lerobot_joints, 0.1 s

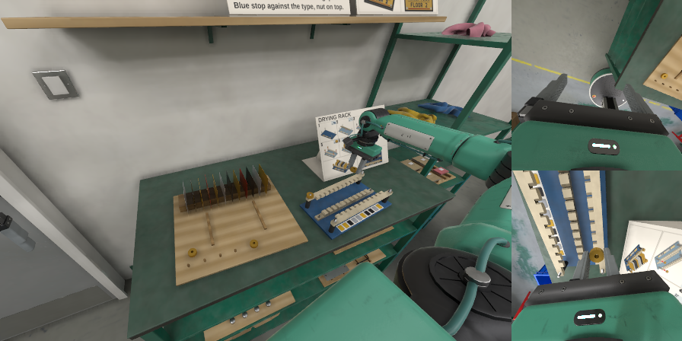R joints 75 90 -80 82 -89 85 -99, 452 -720 137, 0 1 -100, 100 3 0, 27. L joints 99 55 -88 107 98 -98 53, 553 287 264, 0 0 -100, 0 -100 0, 110. Torso joints 622. Base. Head -32 38. Camera 127 -47 625, 67 -41 -62, -53 -85 0
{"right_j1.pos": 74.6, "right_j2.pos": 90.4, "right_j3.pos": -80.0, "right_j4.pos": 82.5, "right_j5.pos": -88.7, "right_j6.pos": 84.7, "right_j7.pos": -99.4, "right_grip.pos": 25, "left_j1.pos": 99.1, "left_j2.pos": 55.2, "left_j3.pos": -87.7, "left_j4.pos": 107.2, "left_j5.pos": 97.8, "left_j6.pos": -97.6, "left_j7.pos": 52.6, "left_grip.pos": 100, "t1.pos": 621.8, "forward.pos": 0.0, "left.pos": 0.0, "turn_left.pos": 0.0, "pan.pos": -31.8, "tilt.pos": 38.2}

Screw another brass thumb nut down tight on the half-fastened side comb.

{"right_j1.pos": 74.3, "right_j2.pos": 89.2, "right_j3.pos": -79.3, "right_j4.pos": 76.9, "right_j5.pos": -88.6, "right_j6.pos": 84.9, "right_j7.pos": -113.3, "right_grip.pos": 14, "left_j1.pos": 99.1, "left_j2.pos": 55.2, "left_j3.pos": -87.8, "left_j4.pos": 107.2, "left_j5.pos": 97.8, "left_j6.pos": -97.6, "left_j7.pos": 52.6, "left_grip.pos": 100, "t1.pos": 621.8, "forward.pos": 0.0, "left.pos": 0.0, "turn_left.pos": 0.0, "pan.pos": -31.7, "tilt.pos": 38.2}
